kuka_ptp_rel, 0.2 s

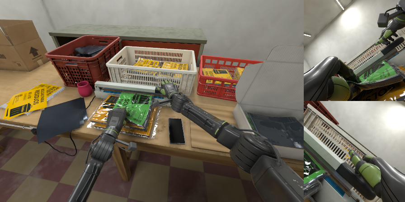R joints 67 5 -76 52 -1 -28 69, 732 48 875, 57 19 -80, 75 27 60, 0, tips 64 96 80, 23 80 105, 5 85 111, -13 77 105, -31 68 91. L joints -3 13 -7 119 -17 -29 28, 530 217 873, 78 2 -62, -62 -1 -78, 0, tips 13 -39 124, 24 -48 125, 6 -50 125, -10 -43 56, -22 -42 51. Torso joints 367. Base. Head 10 40. Camera 102 14 1345, 76 13 -64, 17 -99 0

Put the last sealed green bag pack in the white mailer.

R: GRIP(0.2)
